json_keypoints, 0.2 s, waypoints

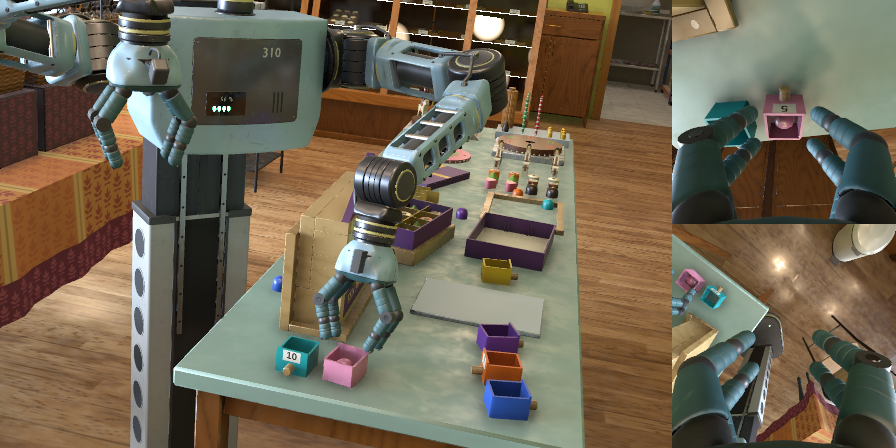R 423 -281 315, -1 0 -100, -10 -100 0, 54, tips 19 -35 131, 19 35 131, -19 35 131, -19 -35 131. L 505 0 57, 16 -23 -96, 82 57 0, 49, tips 19 33 131, 19 -33 131, -19 -33 131, -19 33 131. Base. Camera 1406 -607 582, -80 50 -32, 50 86 9
{"right": {"points": [424.2, -280.6, 435.4, 427.2, -243.9, 315.3, 419.8, -317.5, 315.4], "thumb": [18.6, -35.2, 130.9], "index": [18.6, 35.0, 131.4], "middle": [-18.6, 35.1, 131.0], "ring": [-18.6, -34.9, 131.2]}, "left": {"points": [486.2, 28.1, 172.4, 533.8, 19.7, 57.2, 476.7, -19.7, 57.3], "thumb": [18.6, 32.9, 131.0], "index": [18.6, -32.7, 131.0], "middle": [-18.6, -32.5, 130.7], "ring": [-18.6, 32.7, 131.1]}, "base": [0.0, 0.0, 0.000]}

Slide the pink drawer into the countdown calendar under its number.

{"right": {"points": [426.0, -281.0, 435.2, 427.2, -244.9, 315.1, 420.0, -317.5, 315.3], "thumb": [18.6, -35.0, 131.0], "index": [18.6, 35.4, 131.4], "middle": [-18.6, 35.7, 130.5], "ring": [-18.6, -35.3, 131.3]}, "left": {"points": [474.0, 45.8, 144.0, 519.4, 36.0, 28.8, 466.9, -0.3, 28.9], "thumb": [18.6, 27.9, 131.0], "index": [18.6, -27.7, 131.0], "middle": [-18.6, -27.5, 130.7], "ring": [-18.6, 27.7, 131.1]}, "base": [0.2, -0.4, -0.001]}
